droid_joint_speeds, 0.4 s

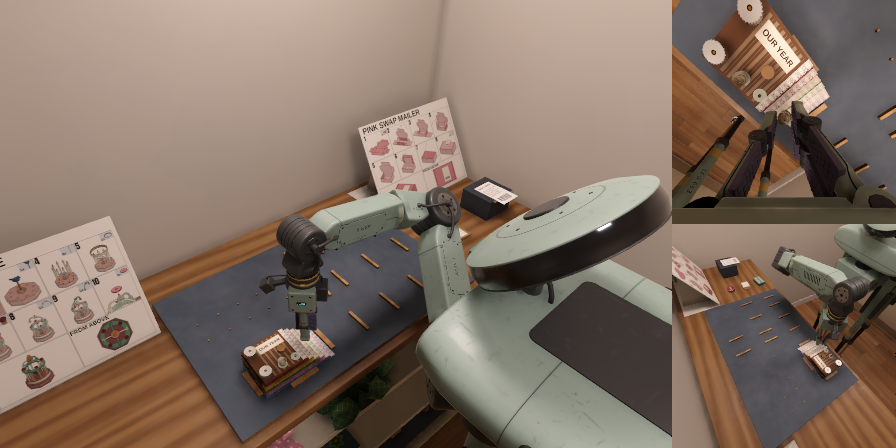R joints 42 116 -58 121 -51 101 43, 505 160 936, 1 0 -100, 74 -68 1, 17. Torso joints 501. Base. Camera -26 522 1685, 62 -51 -60, -64 -77 1

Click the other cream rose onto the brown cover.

[-0.23, 0.01, -0.01, 0.00, 0.01, -0.01, 0.32, 0.90, 0.001, 0.000, 0.000, 0.000]
